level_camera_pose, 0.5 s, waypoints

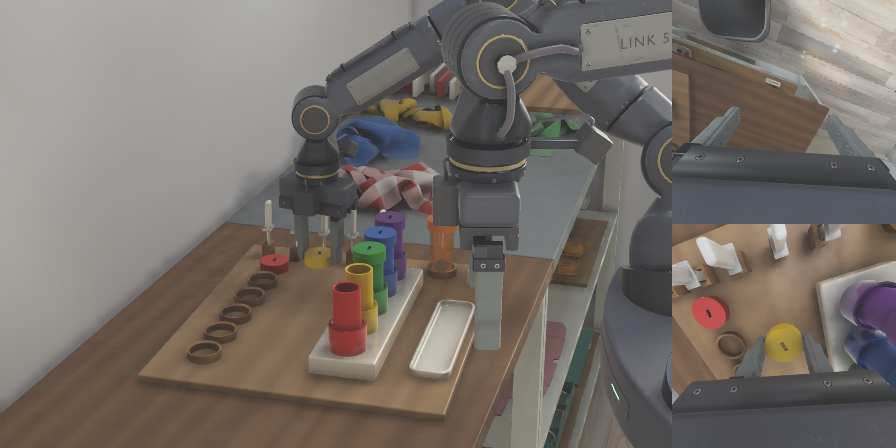R -41 684 1577, 0 100 0, 89 0 -46, 46. L 119 432 880, 0 100 0, -7 0 -100, 110. Base. Camera 758, -1 37 93, 100 2 0
R490671644500600500589500454046 L530608470500600500493500400110 B500500500

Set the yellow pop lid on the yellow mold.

R497648620500600500581500442041
